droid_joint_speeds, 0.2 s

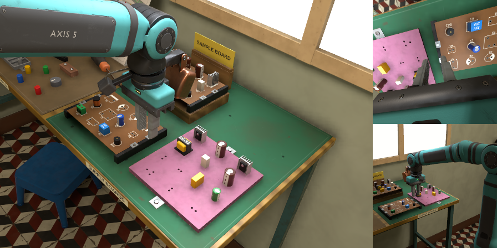R joints -6 -5 114 0 70 4, 588 57 56, 0 1 -100, -3 100 1, 27. Camera 219 -410 561, 56 53 -63, 73 -68 7

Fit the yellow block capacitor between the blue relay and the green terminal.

[0.44, 0.02, -0.02, 0.00, 0.00, -0.44, 0.76]
